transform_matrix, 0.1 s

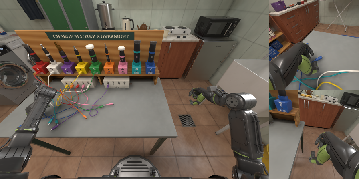R 447 -337 114, 17 42 -89, 96 -28 5, 17, tips 17 25 107, 17 69 107, 6 44 74, -10 40 66, -21 39 60. L 418 622 28, 29 35 -89, 73 -68 -3, 13, tips 17 -27 106, 17 -67 108, 7 -43 74, -10 -41 66, -22 -39 60. Base. Head 0 46. Camera 102 1 556, 70 0 -72, 0 -100 0
right matrix: 0.225 0.959 0.170 0.447 0.862 -0.277 0.424 -0.337 0.454 0.052 -0.889 0.114; gripper: 0.017; thumb: 0.017 0.025 0.107; index: 0.017 0.069 0.107; middle: 0.006 0.044 0.074; ring: -0.010 0.040 0.066; little: -0.021 0.039 0.060
left matrix: 0.614 0.734 0.288 0.418 0.647 -0.678 0.349 0.622 0.452 -0.028 -0.892 0.028; gripper: 0.013; thumb: 0.017 -0.027 0.106; index: 0.017 -0.067 0.108; middle: 0.007 -0.043 0.074; ring: -0.010 -0.041 0.066; little: -0.022 -0.039 0.060
base: 0.000 0.000 0.000
head: 0.000 0.801

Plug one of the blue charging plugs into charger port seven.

right matrix: 0.225 0.959 0.170 0.447 0.863 -0.277 0.423 -0.337 0.453 0.052 -0.890 0.114; little: -0.022 0.040 0.059
left matrix: 0.614 0.735 0.288 0.424 0.644 -0.677 0.356 0.634 0.457 -0.034 -0.889 0.017; thumb: 0.017 -0.027 0.107
head: -0.002 0.800
